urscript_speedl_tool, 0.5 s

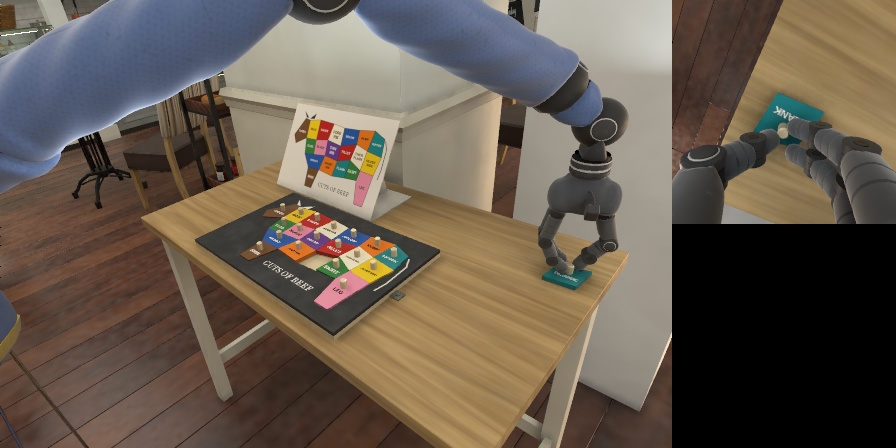R 397 492 652, 1 100 0, -92 1 38, 6, tips 0 -16 177, 15 13 178, -15 13 178. Base. Camera 529, -5 49 87, 100 10 0

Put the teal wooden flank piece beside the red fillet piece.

speedl(in_tool([0.001, 0.001, 0.001, 0.00, 0.00, 0.00]), a=5)
rq_move(255)
set_thumb([0.000, 0.005, -0.001])
set_index([0.000, -0.002, -0.002])
set_middle([0.000, -0.003, -0.002])
set_base([0.000, 0.000, 0.000])
